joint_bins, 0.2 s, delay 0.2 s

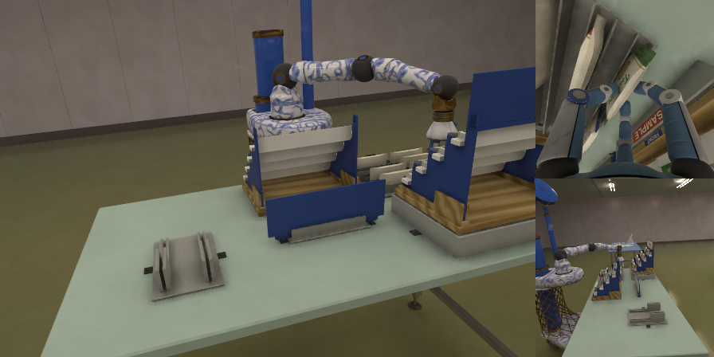R joints -49 83 -64 41 65 76 14, 626 331 62, 6 0 -100, 100 -3 6, 26, tips 0 -19 147, 19 12 148, -19 12 148. Torso joints 521. Base. Camera 1552 -500 492, -90 24 -36, 28 96 -7

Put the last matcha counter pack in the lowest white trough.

123 117 120 138 129 137 122 19 128 128 128 128 128 128 128 128 128 128 128 128 128
